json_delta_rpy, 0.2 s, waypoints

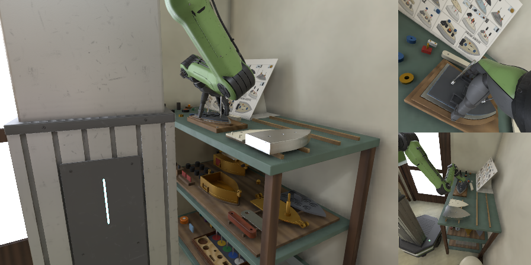R 389 -419 843, 0 2 -100, 19 -98 -2, 96, tips 15 -12 123, 21 105 124, 4 106 126, -13 107 122. Base. Camera -619 -28 1050, 92 -30 -26, -32 -95 -1

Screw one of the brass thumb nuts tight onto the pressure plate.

{"arm": {"position": {"x": 0.0, "y": -0.3, "z": 5.6}, "rotation": {"roll": -0.2, "pitch": 0.1, "yaw": 0.0}, "thumb": {"thumb_x": 0.0, "thumb_y": -0.1, "thumb_z": 0.2}, "index": {"index_x": -0.1, "index_y": 0.2, "index_z": 0.2}, "middle": {"middle_x": 0.0, "middle_y": 0.2, "middle_z": 0.0}, "ring": {"ring_x": 0.1, "ring_y": -0.6, "ring_z": -0.2}}, "base": {"forward": 0.1, "left": 0.0, "turn_left": 0.0}}
